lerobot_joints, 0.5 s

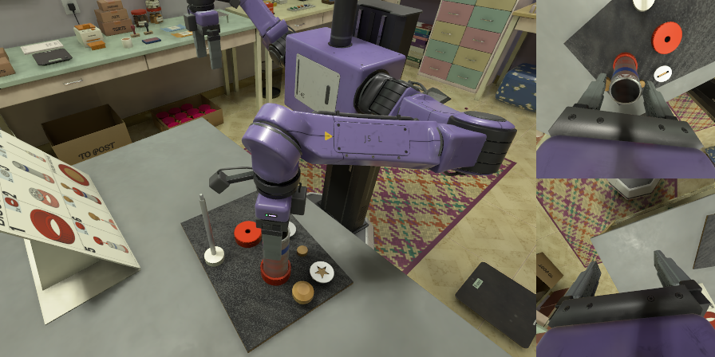R joints 155 39 60 104 99 118 -166, 396 -151 260, 0 0 -100, 0 100 0, 94. L joints 124 64 68 90 -33 -123 -155, 514 385 128, 0 0 -100, -67 -74 0, 65. Torso joints 584. Base. Camera 699 668 561, -39 -65 -66, -85 52 -1
{"right_j1.pos": 154.6, "right_j2.pos": 38.7, "right_j3.pos": 60.4, "right_j4.pos": 103.7, "right_j5.pos": 99.1, "right_j6.pos": 118.1, "right_j7.pos": -165.5, "right_grip.pos": 100, "left_j1.pos": 124.2, "left_j2.pos": 63.7, "left_j3.pos": 67.9, "left_j4.pos": 89.6, "left_j5.pos": -32.5, "left_j6.pos": -123.2, "left_j7.pos": -155.1, "left_grip.pos": 69, "t1.pos": 583.9, "forward.pos": 0.0, "left.pos": 0.0, "turn_left.pos": 0.0}

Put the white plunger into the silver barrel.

{"right_j1.pos": 154.5, "right_j2.pos": 38.8, "right_j3.pos": 60.3, "right_j4.pos": 103.8, "right_j5.pos": 99.1, "right_j6.pos": 118.0, "right_j7.pos": -165.4, "right_grip.pos": 100, "left_j1.pos": 128.6, "left_j2.pos": 60.1, "left_j3.pos": 66.8, "left_j4.pos": 85.4, "left_j5.pos": -26.5, "left_j6.pos": -128.4, "left_j7.pos": -138.5, "left_grip.pos": 69, "t1.pos": 584.1, "forward.pos": 0.0, "left.pos": 0.0, "turn_left.pos": 0.0}
